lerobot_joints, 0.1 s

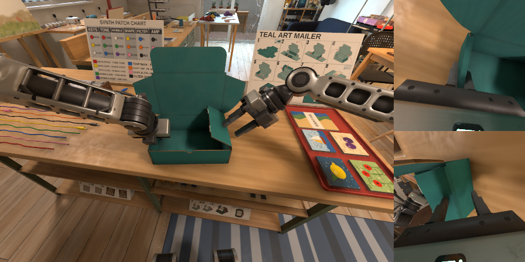R joints 75 57 -79 101 115 -61 37, 449 -136 80, 2 68 -73, -2 -73 -68, 55. L joints 108 29 -126 114 60 -57 95, 479 113 22, 49 -1 -87, -3 -100 -1, 9. Torso joints 346. Base. Head -3 45. Camera 120 -5 401, 71 -4 -71, -5 -100 0
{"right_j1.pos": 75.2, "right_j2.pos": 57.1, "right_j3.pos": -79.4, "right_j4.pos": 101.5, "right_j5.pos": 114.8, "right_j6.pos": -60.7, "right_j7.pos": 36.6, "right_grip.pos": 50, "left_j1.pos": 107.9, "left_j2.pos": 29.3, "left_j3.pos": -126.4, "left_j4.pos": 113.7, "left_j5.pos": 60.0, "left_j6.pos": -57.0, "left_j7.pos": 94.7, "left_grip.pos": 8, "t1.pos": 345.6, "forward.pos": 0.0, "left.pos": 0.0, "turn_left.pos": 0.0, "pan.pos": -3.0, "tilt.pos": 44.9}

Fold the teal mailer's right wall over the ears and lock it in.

{"right_j1.pos": 77.6, "right_j2.pos": 52.9, "right_j3.pos": -81.2, "right_j4.pos": 102.0, "right_j5.pos": 109.9, "right_j6.pos": -61.1, "right_j7.pos": 43.4, "right_grip.pos": 50, "left_j1.pos": 106.7, "left_j2.pos": 29.0, "left_j3.pos": -126.9, "left_j4.pos": 113.7, "left_j5.pos": 57.4, "left_j6.pos": -56.8, "left_j7.pos": 96.6, "left_grip.pos": 0, "t1.pos": 345.0, "forward.pos": 0.0, "left.pos": 0.0, "turn_left.pos": 0.0, "pan.pos": -3.0, "tilt.pos": 44.9}
